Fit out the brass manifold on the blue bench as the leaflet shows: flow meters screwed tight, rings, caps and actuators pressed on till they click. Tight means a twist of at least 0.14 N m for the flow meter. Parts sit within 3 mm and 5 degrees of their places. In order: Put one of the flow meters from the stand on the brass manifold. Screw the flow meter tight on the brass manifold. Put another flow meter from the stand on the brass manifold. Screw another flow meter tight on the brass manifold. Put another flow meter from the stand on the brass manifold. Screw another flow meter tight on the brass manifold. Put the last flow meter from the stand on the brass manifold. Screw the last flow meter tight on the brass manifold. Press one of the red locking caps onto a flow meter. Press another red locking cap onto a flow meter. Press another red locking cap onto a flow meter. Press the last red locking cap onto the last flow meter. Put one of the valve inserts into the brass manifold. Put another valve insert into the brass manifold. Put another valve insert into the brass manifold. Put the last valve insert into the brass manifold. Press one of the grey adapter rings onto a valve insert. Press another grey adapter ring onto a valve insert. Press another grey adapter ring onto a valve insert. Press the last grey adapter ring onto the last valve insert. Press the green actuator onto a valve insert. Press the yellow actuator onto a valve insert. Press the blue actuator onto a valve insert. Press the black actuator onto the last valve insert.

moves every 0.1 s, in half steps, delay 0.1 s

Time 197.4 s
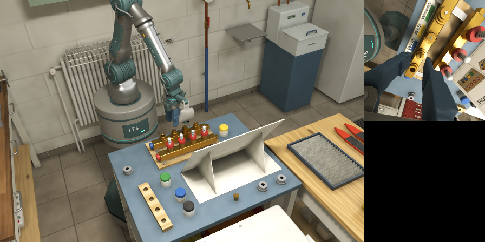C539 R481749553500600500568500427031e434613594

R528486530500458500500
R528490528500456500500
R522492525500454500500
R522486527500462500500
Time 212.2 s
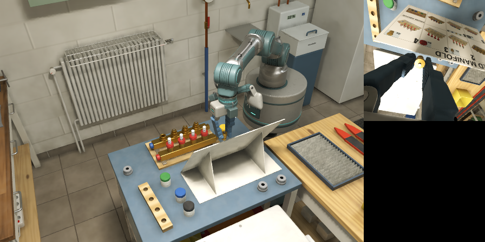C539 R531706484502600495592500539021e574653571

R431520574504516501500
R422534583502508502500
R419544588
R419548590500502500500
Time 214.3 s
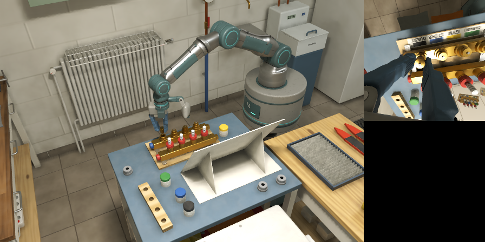C539 R466754547500600500600500496021e541657598

R503506494
R505512489500502500500
R505516491
R504518497500500500500
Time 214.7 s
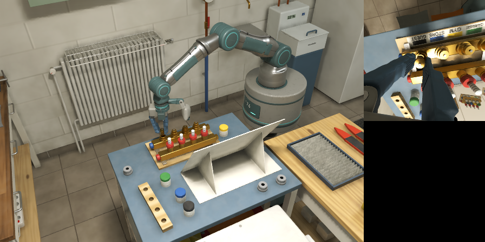C539 R467757545500600500600500495021e540659596

R502520502
R502522502
R500514502
hold
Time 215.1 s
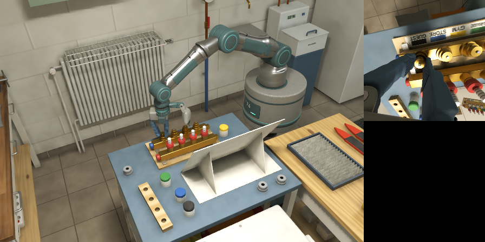C539 R467761545500600500600500496021e539661596

hold
R502498502
hold
hold
hold
R502496502
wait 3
R502498502500500500510
hold
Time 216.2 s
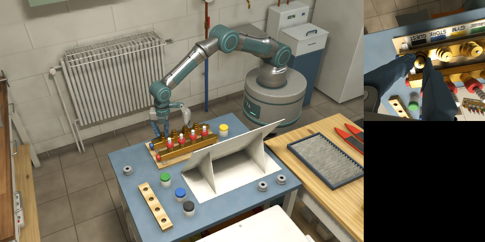C539 R467761545500600500600500496021e539661596

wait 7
R502498500
hold
hold
hold
R504500501
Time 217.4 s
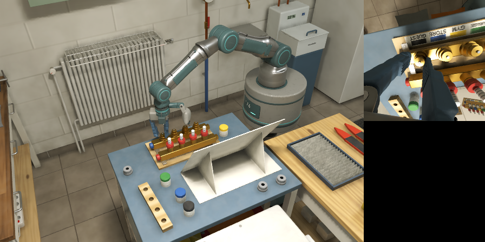C539 R467761545500600500600500496031e539661595

R506496501500500500514
R508470501
R506442499
R515428492
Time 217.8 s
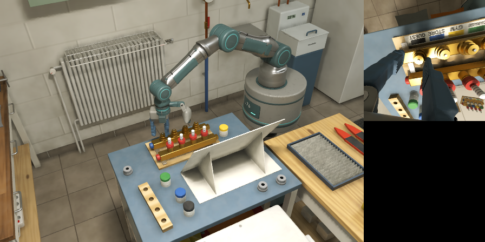C539 R468756545500600500600500496045e541658596

R530432480502500500500
R551434459
R569432442502502500500
R581432430
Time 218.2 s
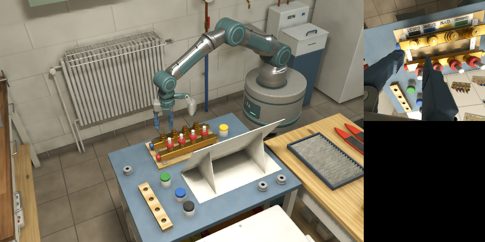C539 R478741536500600501600500495045e549651594

R587434426
R589436425
R591438425500500500500
R593440425
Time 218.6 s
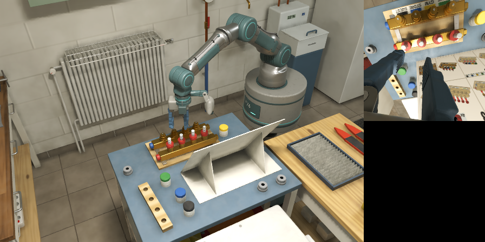C539 R497728520500600502600500494045e560645588

R593442425
R593442425
R595446425502500498500
R597450424
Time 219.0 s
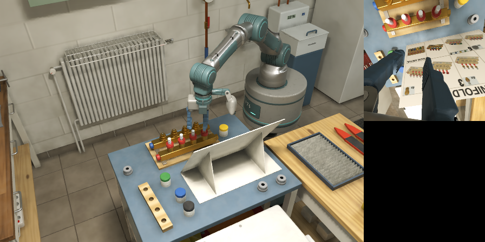C539 R517716503500600503600500494045e570644580

R599458424500500500500
R601468424
R603480426498500498500
R598498432496500499500
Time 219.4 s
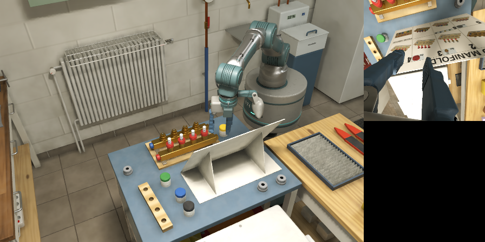C539 R539709486500600503600500494045e579650571

R587512444
R578532461
R571554474502498500500
R570578482506498499500
